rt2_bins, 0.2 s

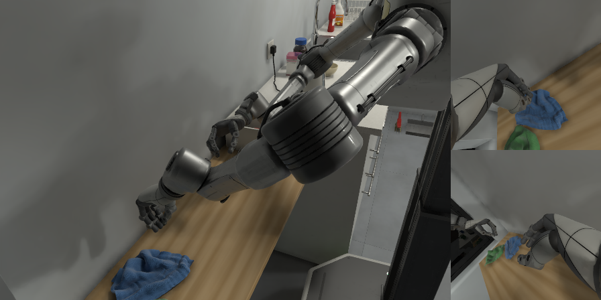R 541 153 211, -31 86 -40, 94 34 0, 26, tips 15 30 134, 25 72 136, 7 72 135, -11 73 131. L 574 485 189, 0 0 -100, -100 4 0, 0, tips 19 -50 131, 25 -59 136, 6 -52 133, -11 -55 132. Camera 139 1014 818, 35 -77 -54, -92 -38 -6

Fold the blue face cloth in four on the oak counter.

0 128 128 128 128 128 128 191 128 128 128 128 128 128 128 128 128 128 128 128 127 127 126 129 127 140 255 126 139 131 129 120 130 129 123 129 128 124 128
